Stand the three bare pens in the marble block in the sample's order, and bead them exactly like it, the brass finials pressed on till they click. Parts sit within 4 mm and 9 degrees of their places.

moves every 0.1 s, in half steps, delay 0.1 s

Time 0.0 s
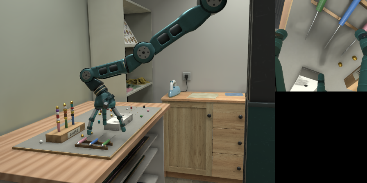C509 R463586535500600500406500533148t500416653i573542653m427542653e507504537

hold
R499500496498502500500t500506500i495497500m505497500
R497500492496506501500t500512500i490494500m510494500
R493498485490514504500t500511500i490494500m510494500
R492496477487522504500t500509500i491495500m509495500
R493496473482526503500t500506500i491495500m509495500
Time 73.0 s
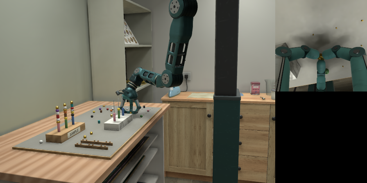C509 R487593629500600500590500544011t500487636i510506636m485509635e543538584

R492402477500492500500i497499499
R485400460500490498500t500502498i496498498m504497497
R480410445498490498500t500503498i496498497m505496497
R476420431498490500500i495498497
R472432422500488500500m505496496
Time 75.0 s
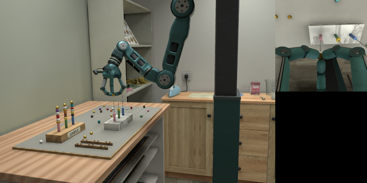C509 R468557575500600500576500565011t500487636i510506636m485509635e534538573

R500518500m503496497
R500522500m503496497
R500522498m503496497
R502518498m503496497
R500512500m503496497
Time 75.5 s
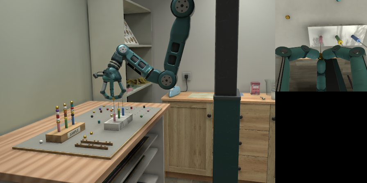C509 R468562575500600500576500565011t500487636i510506636m485509635e536538573

R500506500m503496497
Rm503496497
R500500500m503496497
Rm503496497
R500502500m503496497
R500510500m503496497
R500522502m503496497
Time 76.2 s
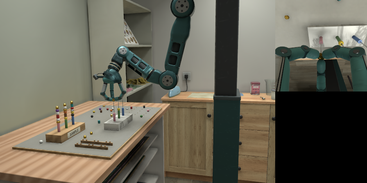C509 R468564575500600500576500565011t500487636i510506636m485508635e537538573

R500542502i498498498m503496498
R500556500m503496498
R500556500m502496498
R500550500m502496498
R500536500500500500500m502496498
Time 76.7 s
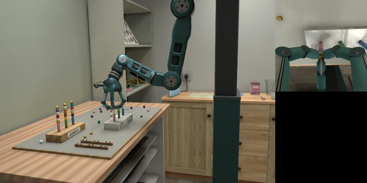C509 R468575575500600500576500565011t500487636i511506636m485508635e541539572

R500520500i498498498m502497499
R500508500t500501500i499499500m501499500
R500504500t500499500i501500500m499500500
Rt500498500i501501500m499501500
R500502500t500497500i502501500m498501500
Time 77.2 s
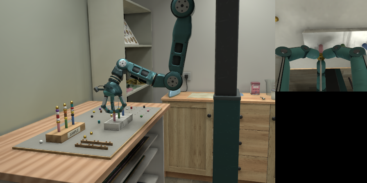C509 R468579575500600500576500565013t500486636i511507637m485509635e543539571

Rt500497500i502501500m498501500
Rt500495500i506503500m495503500
Rt500495500i506503500m496502501
Rm498501502
Rt500498501m501499502
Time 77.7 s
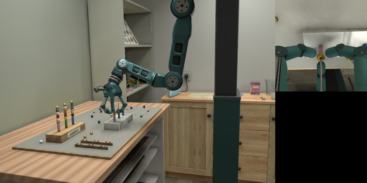C509 R468580575500600500576500565025t500480636i517510637m480511635e543539571

hold
hold
R500482500
R500460500
R498434500
R498416500
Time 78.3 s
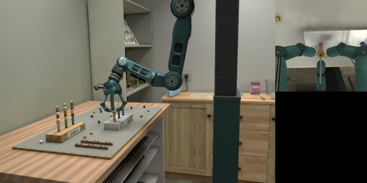C509 R468574575500600500576500565026t500479637i518510637m482511637e541539572

R493422505500504500500
R482440513500508500500
R454458530500516498500
R427468547500524498500
R411474558500530500500
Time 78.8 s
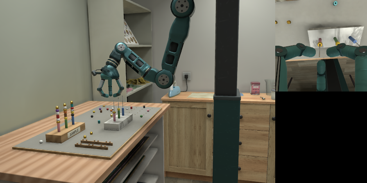C509 R463558578500600500580500560025t500479637i518510637m482511637e531537575

R407478563500532500500
R407482563500532500500
R407486563502534502500
R405488563502534502500
R405492563500534502500
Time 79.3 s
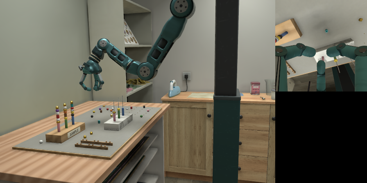C509 R439552594501600500594499534025t500479637i518510637m482511637e510526583

R403494563500534502500
R405498563502532502500
R411502560502530502500
R418508555501526504500
R436512541501522504500
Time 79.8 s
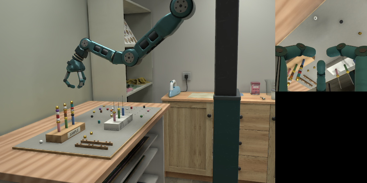C509 R414551611502600500600498505025t500479637i518511637m482511637e491508591

R458518528502516502500
R478516514502508502500
hold
R498502500
hold
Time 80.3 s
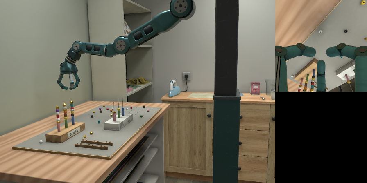C509 R404554618501600500600499492025t500479637i518511637m482511637e483495594

hold
R500506500
R500516500e500516498
R500528498e500532500
R500540498e500544500
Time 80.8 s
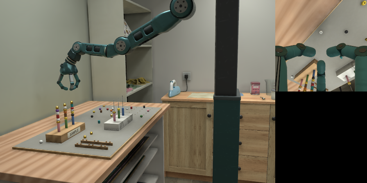C509 R404556618500600500600500493025t500479637i518511637m482511637e483497594

R500548500e500546500
R500554500e500544500
R500550500e500542500
R500546500e500542500
R500542500e500542500
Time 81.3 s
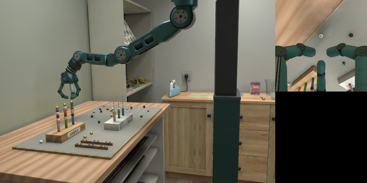C509 R404569618500600500600500493025t500479637i518511637m482511637e483508594

R500538500e500542500
R500540500e500542500
R500542500e500542500
R500540500e500542500
R500540500e500542500
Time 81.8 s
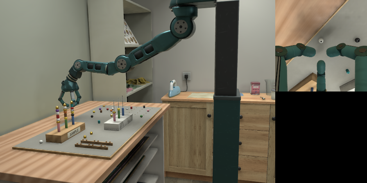C509 R404580618500600500600500493025t500479637i518511637m482511637e483520594

R500540500e500542500
R500542500e500542500
R500534500e500544500
R500522500e500536500
R500510500
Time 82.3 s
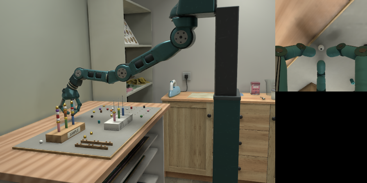C509 R404590618500600500600500493025t500479637i518511637m482511637e483531594

hold
hold
R502512500
R500524502
R500530502500502500500
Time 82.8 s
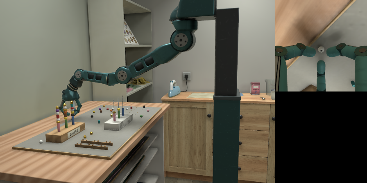C509 R404592618500600500600500493025t500479637i518511637m482511637e483533594

R500526500
R500522500
R500514500
R500506500
hold
